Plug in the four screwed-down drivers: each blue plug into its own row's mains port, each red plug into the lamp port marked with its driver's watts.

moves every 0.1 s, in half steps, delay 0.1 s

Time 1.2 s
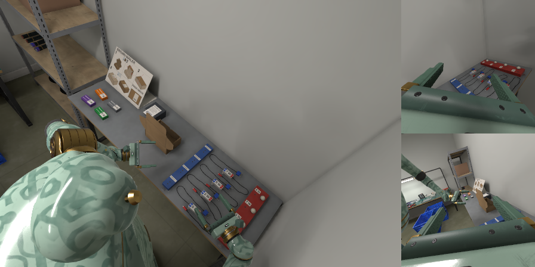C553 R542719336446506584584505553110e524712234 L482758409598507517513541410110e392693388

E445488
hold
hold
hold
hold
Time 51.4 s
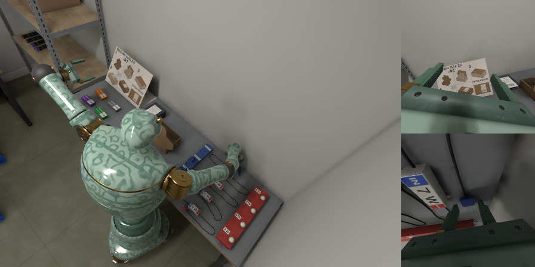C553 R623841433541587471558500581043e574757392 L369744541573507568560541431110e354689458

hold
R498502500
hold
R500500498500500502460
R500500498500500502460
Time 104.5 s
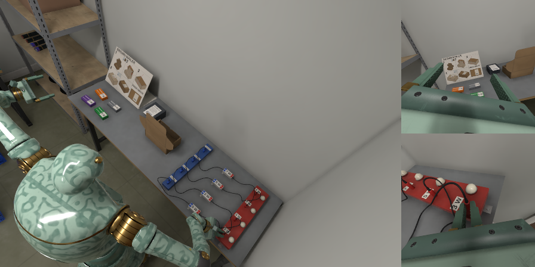C553 R585833330582555485482500402011e539755285 L327744495574507567560540431110e312689413

R500534500
hold
hold
hold
R500514500
R500504500501498508510
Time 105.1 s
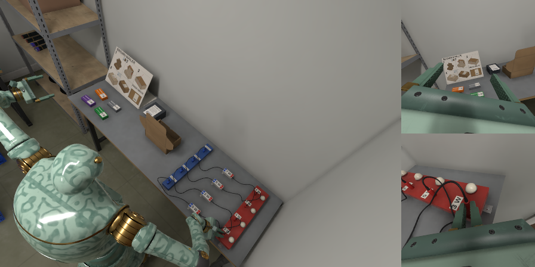C553 R586834330582555485482500402011e539755285 L327744495574507567560540431110e312689413

R500502500
R500502500500500502500
R500498500
R496494501
R479478503
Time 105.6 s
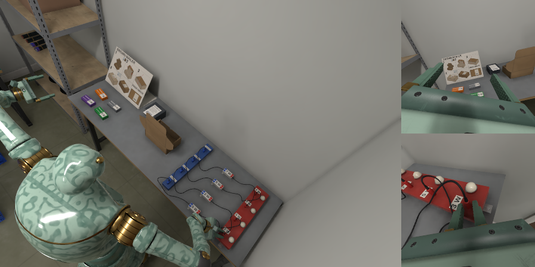C553 R585834330581556485482499402021e539755285 L327744496574507567559541431110e312689413

R462460509
R451448518
R450446530500500500539
R450450544
R453456550
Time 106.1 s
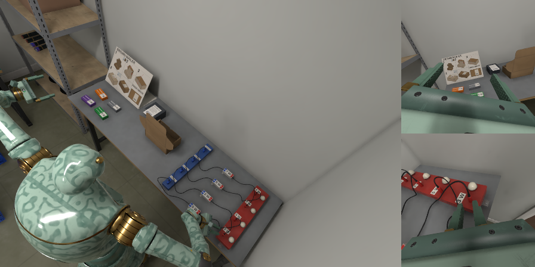C553 R575823335581557485483499402045e540752284 L328744496574507567559541431110e312689413

R469472536
R488488515
hold
hold
hold
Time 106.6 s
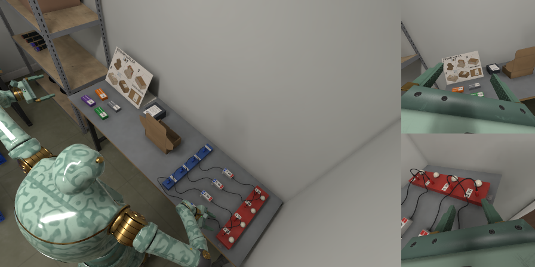C553 R570819341581557485482499402060e540754286 L328744496574507567559541431110e312689413

hold
hold
hold
hold
hold
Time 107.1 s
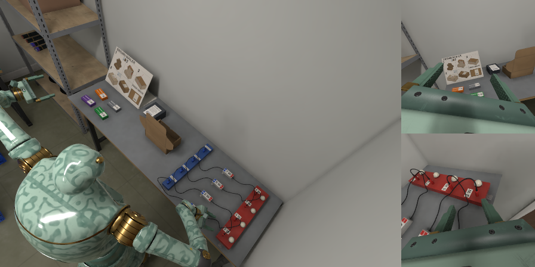C553 R570819341581557485482499402060e540754286 L328744496574507567559541431110e312689413

hold
hold
hold
hold
hold
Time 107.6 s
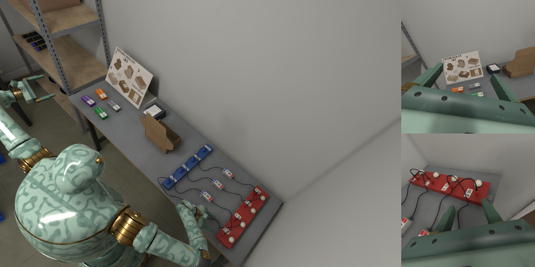C553 R570819341581557485482499402060e540754286 L328744496574507567559541431110e312689413

done
